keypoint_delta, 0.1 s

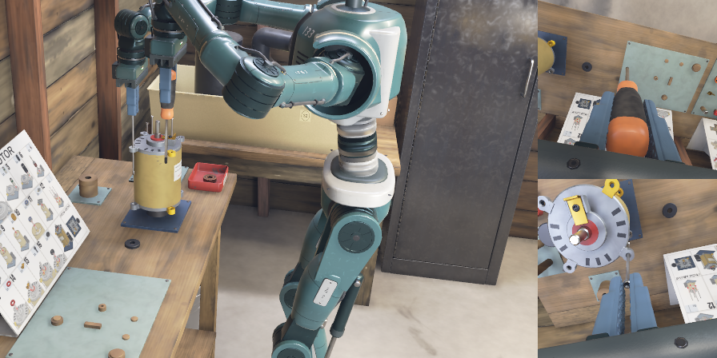R -288 607 1600, 0 100 2, -11 2 -99, 7. L -170 468 1335, -2 100 0, -12 0 -99, 29. Base. Camera 921, 3 43 90, 100 -7 0

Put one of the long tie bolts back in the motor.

R500504500499500493501500507 L500500500503499528497499472 B500500500
